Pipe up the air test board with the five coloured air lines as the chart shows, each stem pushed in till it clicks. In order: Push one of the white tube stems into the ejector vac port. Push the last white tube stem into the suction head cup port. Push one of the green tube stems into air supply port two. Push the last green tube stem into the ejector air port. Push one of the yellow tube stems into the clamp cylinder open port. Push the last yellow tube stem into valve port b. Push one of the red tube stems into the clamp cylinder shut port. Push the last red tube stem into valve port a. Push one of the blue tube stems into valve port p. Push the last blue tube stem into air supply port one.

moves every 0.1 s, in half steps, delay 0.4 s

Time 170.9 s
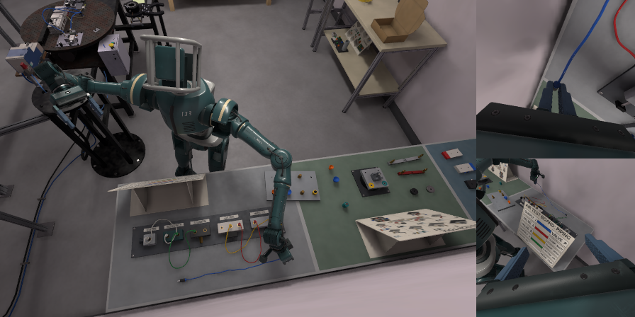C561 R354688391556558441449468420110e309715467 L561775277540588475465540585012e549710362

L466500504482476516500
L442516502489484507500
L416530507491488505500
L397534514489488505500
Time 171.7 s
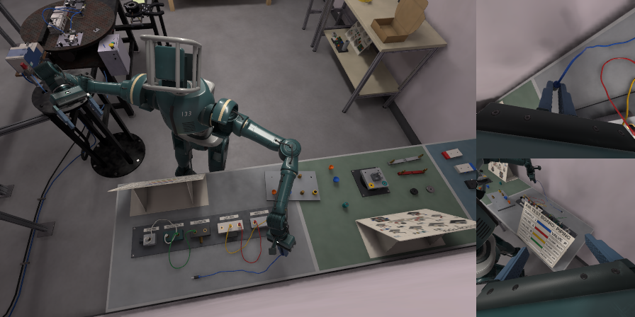C561 R354688391556558441449468420110e309715467 L552772280527586457426547548012e559712376

L385516547479486529500e498504496
L385508555479486532500
L388502561480486536500
L392496564480488540500
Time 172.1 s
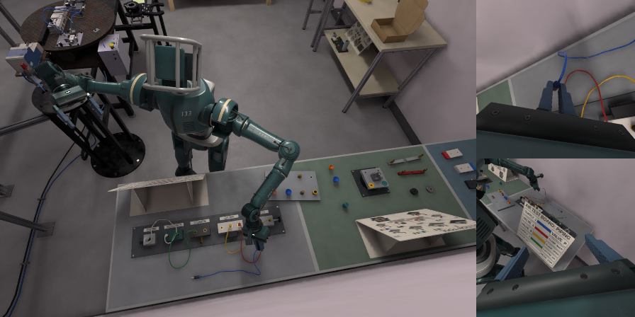C561 R354688391556558441449468420110e309715467 L524779288522581446415543531012e558713374

L397494570483488544500
L409498569485488544500
L439522547491492531500
L468542524496496517500
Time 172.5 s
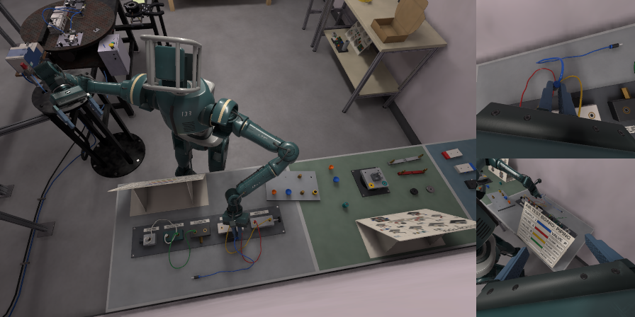C561 R354688391556558441449468420110e309715467 L502779300509577437405526518012e558713373

L489534507
L498514502500500502500
hold
hold
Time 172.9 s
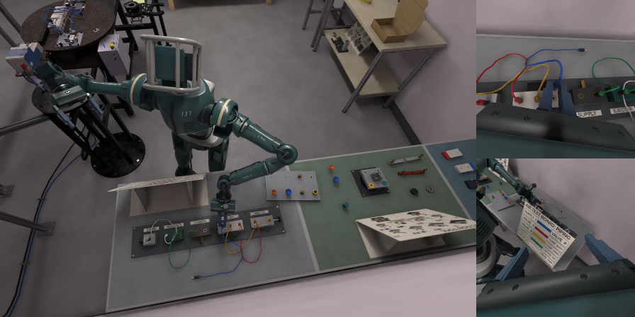C561 R354688391556558441449468420110e309715467 L486781312494571430400501510012e557716372

hold
L501516506
L501534512e493504491
L501536510e491506489
